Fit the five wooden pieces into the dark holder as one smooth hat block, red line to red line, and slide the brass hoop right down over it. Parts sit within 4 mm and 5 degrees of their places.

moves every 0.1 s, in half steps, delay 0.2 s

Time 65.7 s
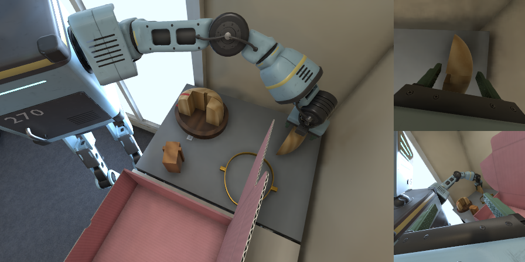C560 R384566260582507556554520418110e297622256 L587669338519596520578497438082e516583363

L500500500
hold
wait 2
L500500500500500500460
L500500500500500500460
L500500500500500500460
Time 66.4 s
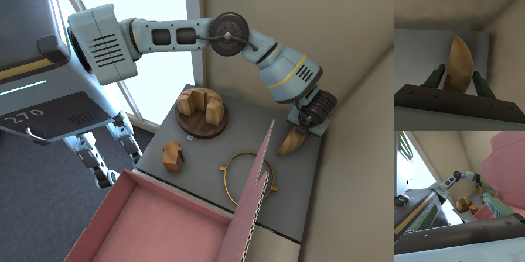C560 R384566260582507556554520418110e297622256 L587669338519596520578497438064e516583363

L500500500500500500490
L500496500500500500490
L500490500500500500490
L499478498
L498460499
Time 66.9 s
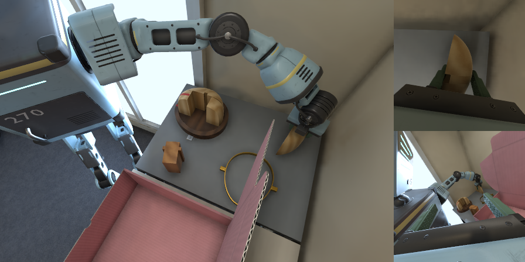C560 R384566260582507556554520418110e297622256 L587669338519596520578497438052e516582363

L497440497
L499426496501500502500
L501420496e495470520
L503416495e497470518
L503416495e494470508
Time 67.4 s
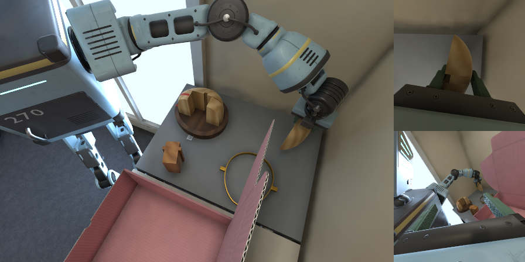C560 R384566260582506556554520418110e297622256 L586652338519596520578498438052e516574367

L501414496e493466504
L501420498e492470502
L501430498e491472498
L498450501
L499464498
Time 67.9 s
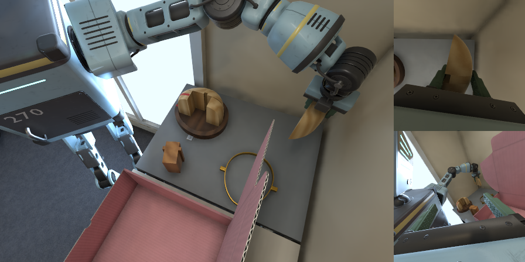C560 R384566260582506556554521418110e297622256 L587630337518596520579498438052e513566369

L499478498
hold
hold
hold
B501499501
B503495503
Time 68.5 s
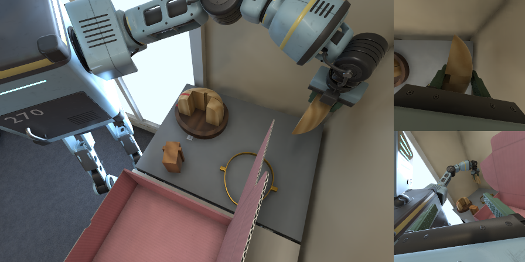C560 R384566260582507556554520418110e297622256 L587625337519596520579498438052e513564369

B505490507
B508485511
B511480514
B514476517
B516473520
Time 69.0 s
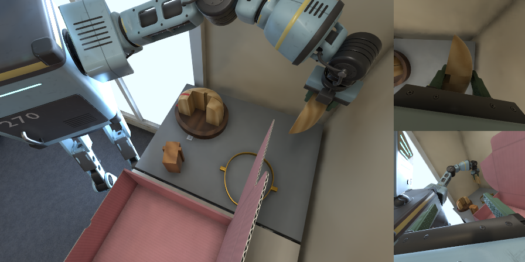C560 R383566256581507559557520420110e296622248 L583626339518596520580498441052e508564368

B517470522
B518467523
B519465525
B520465526
B521465525
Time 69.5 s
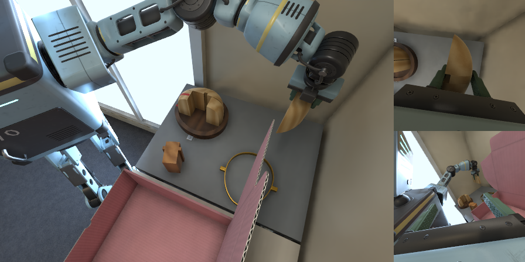C560 R379566242575507565563520425110e293622227 L571625342516596522585498448052e494564364

B520465525
B519466524
B518469523
B516472521
B514475518
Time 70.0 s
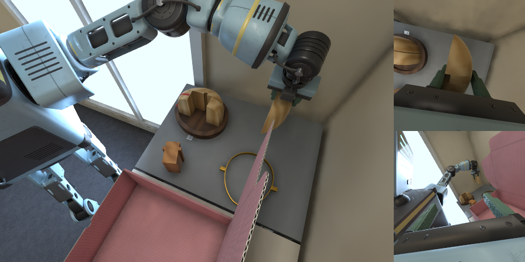C560 R376566226569506572570520432110e292622203 L558625343514596523590498456052e479564359

B512478515
B510483512
B507488509
B504493505
hold
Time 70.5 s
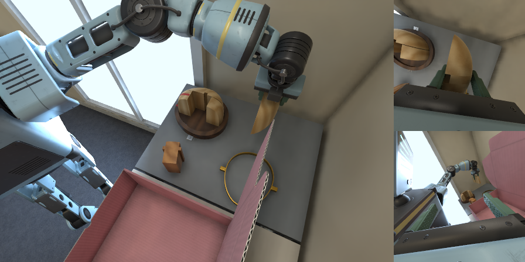C560 R375566216565506576574520436110e293622190 L550625344513596524592498461052e471564355

hold
hold
hold
hold
L492498500500506500500
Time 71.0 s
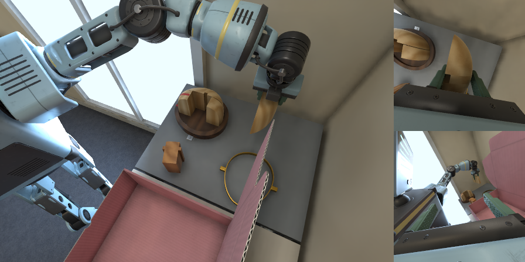C560 R376566216564507576574520436110e293622189 L550626344512596524592498461052e471564355

L484500501500514500500
L470502502500526500500
L455504502500538500500
L444506501500546500500e461470569
L440506502500550500500e455456554
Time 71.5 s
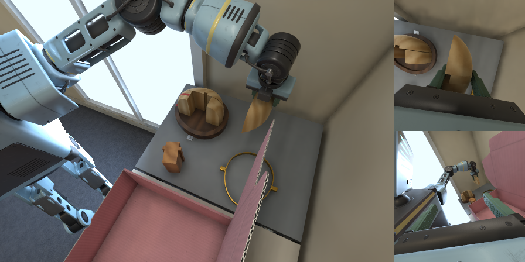C560 R376566216564506576574520436110e293622189 L544627345517596522583498445052e466561366

L435506504500552500500e453458553
L429508506501556502500
L427506508501558502500
L427510508499558502500
L427510506498558501500
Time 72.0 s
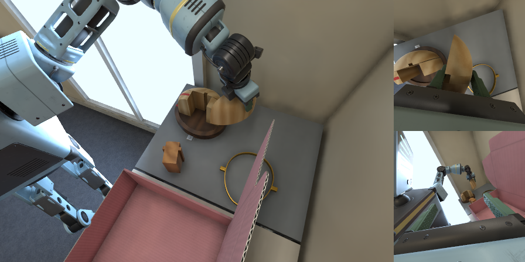C560 R376566216564506576574520436110e293622189 L526630348526596513546499411052e453551381

L425508507500558500500
L423508507501558502500
L423508507501558502500
L426512509501554502500
L430514510501552502500
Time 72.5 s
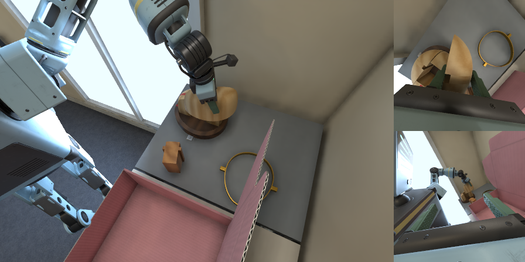C560 R376566216564506576574520436110e293622189 L505634350528596498492500400052e437546394

L442524508498544501500
L459538510498532501500
L477554508501518502500e507520509
L491566507501508502500e525524501
L498566507e533520493
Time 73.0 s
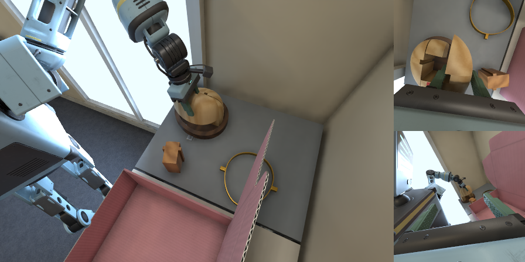C560 R376566216564506576574520436110e293622189 L492644353525596488458500409052e430548400

L502560508e535512484
L502548506
L499534502
L501520502
L499512502
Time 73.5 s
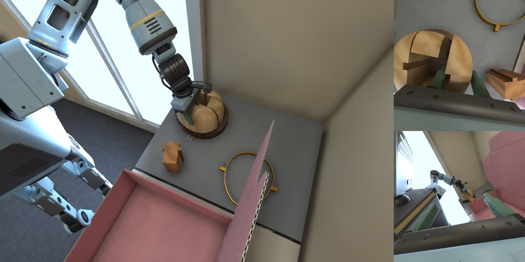C560 R376566216565507576574520436110e293622189 L492659354524596488457500410052e439553397

hold
L500500500
hold
hold
hold
hold
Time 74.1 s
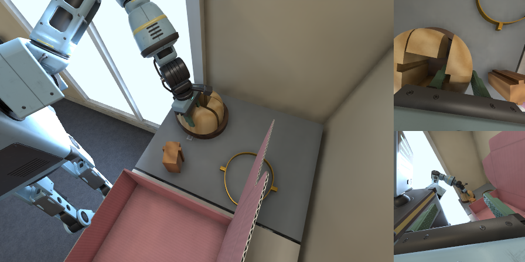C560 R376566216565507576574520436110e293622189 L492661355524596488457500410052e440554397

L501498504
L502498506
L504498507499498498500
L505498509
L503498512
L503498512
L505500509502498499500
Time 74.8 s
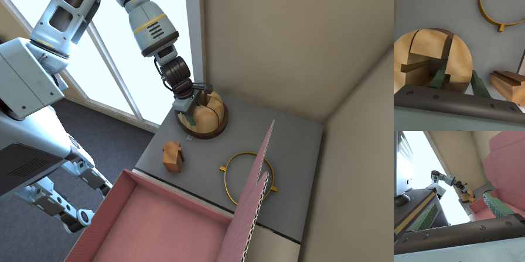C560 R376566216565507576574520436110e293622189 L493661357525596488458500409052e439554398

L504502507
L502504506
L501506504499500498500
L500508500
L498510499
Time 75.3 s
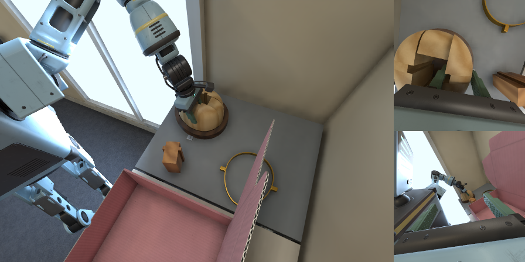C560 R376566216565507576574520436110e293622189 L494662359526596489458501409052e440554397

L498510501
L500508500
L500506500
hold
hold
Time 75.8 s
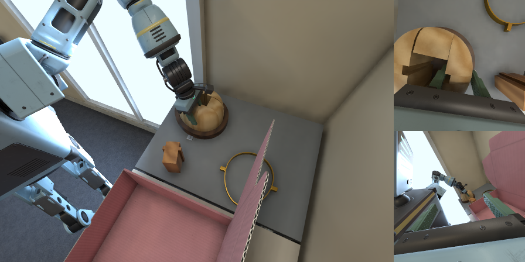C560 R376566216565507576574520436110e293622189 L494665359526596489458501409052e441555397

L500498500
hold
hold
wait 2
L500500500500500500513
hold
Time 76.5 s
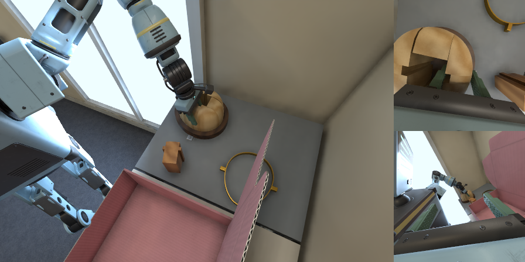C560 R376566216565507576574520436110e293622189 L494665359526596489458501409052e441555397

hold
hold
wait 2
L500496500
L500488500
L500466500
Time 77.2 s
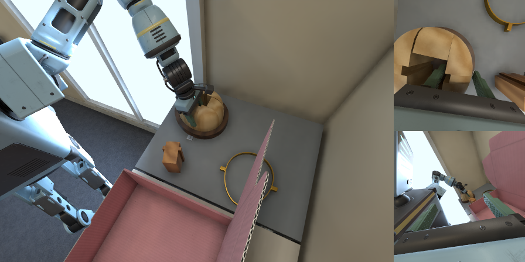C560 R376566216565507576574520436110e293622189 L494665359526596489458501409065e441555397

L500444500
L493430491501498502500
L486428479502494506511
L473444458503490510500
L459464437504484513523
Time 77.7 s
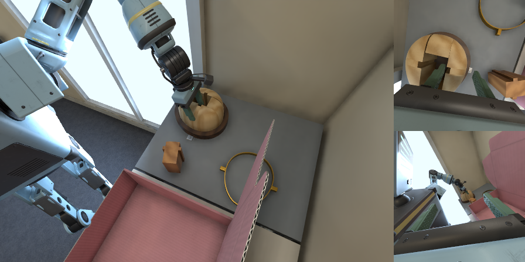C560 R376566216564506576574520436110e293622189 L492649357525596490461500408065e433548398

L448484419505480517500
L442498406505476519511
L440506405505476519500
L441508411505478517505
L453514428504482515500
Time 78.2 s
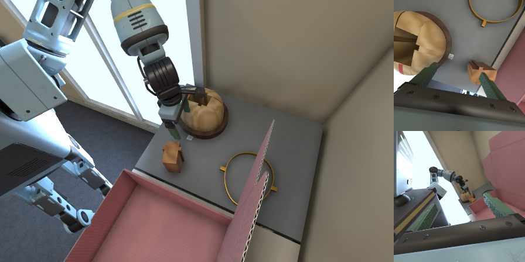C560 R376566216565507576574520436110e293622189 L479645333511599497479499402099e443546388

L466520447503486512500
L483520469500492506500
L494516487499496502500
L499510496
L498506499
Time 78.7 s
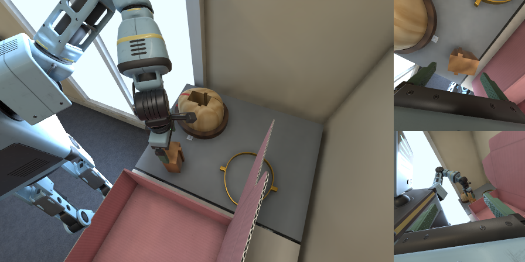C560 R376566216564507576574520436110e293622189 L471650321502600500490500401105e454553382

hold
hold
hold
L501508498
L502518493
L502528491
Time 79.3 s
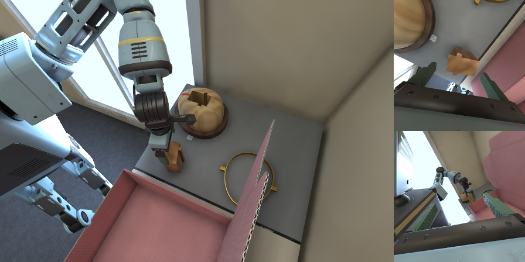C560 R376566216565507576574520436110e293622189 L471651320502600500490500401105e455554382

L502532491
L500526494
L499514498
L500506500
hold
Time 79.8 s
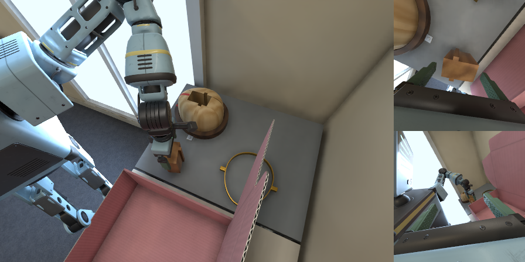C560 R376566216565507576574520436110e293622189 L471658318501600500490500401105e459560380

hold
L500500500500500500486
hold
hold
hold
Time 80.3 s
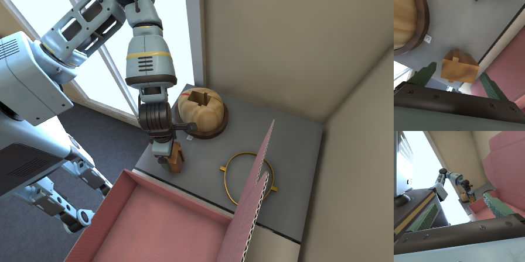C560 R376566216565507576574520436110e293622189 L471659318502600500490500401092e459560380

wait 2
L500500500500500500460
L500500500500500500460
L500500500500500500460
L500500500500500500490
L500500500500500500490
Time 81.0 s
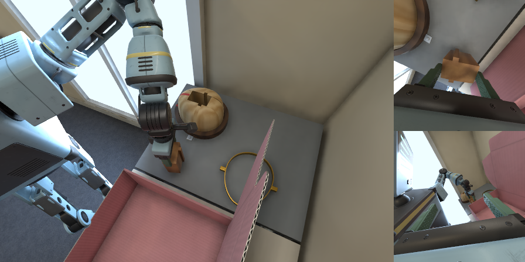C560 R376566216565507576574520436110e293622189 L471659318502600500490500401079e459560380

L500500500500500500490
L500496500
L500490500
L500476500
L500456500
L500436500502500499500
L500420500
L501412502500502500500
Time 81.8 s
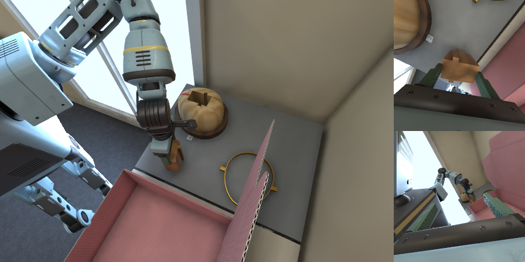C560 R376566216564507576574520436110e293622189 L471651319502600500490500401079e455554381

L503412503500504500500
L507422510500510500500
L512438520500520500500
L516458533500534500500
L521476544500546500500
